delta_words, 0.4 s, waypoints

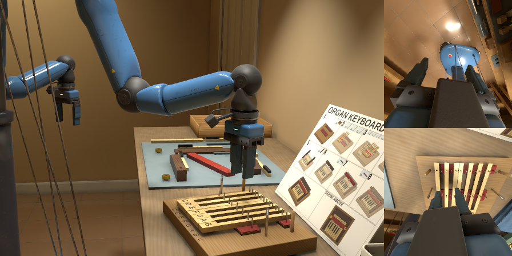R 130 324 999, 0 100 0, 55 -1 -84, 34. L -491 344 1670, 0 100 0, 82 0 -57, 94. Base. Camera 1300, 0 21 98, 100 -2 0

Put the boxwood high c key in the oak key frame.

R left 44 down 2 away 145 ccw 28 L right 0 tipaway 0 B500500500
